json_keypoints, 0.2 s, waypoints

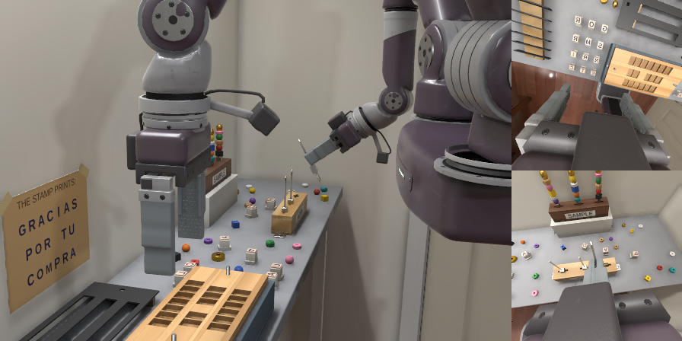R 311 -479 145, 78 -13 -62, -8 -99 11, 2. L 385 281 206, 0 0 -100, 0 -100 0, 94. Base. Camera 204 843 424, 17 -96 -23, -98 -18 2
{"right": {"points": [218.3, -463.4, 219.0, 312.4, -467.7, 143.8, 310.6, -489.8, 146.2]}, "left": {"points": [385.7, 281.2, 326.3, 385.4, 224.2, 206.3, 385.4, 338.2, 206.3]}, "base": [0.0, 0.0, 0.000]}

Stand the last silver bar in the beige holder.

{"right": {"points": [215.2, -490.3, 190.6, 314.3, -498.8, 122.6, 311.3, -519.0, 123.8]}, "left": {"points": [385.5, 280.9, 326.4, 385.3, 223.9, 206.4, 385.3, 337.9, 206.4]}, "base": [0.2, 0.4, 0.000]}
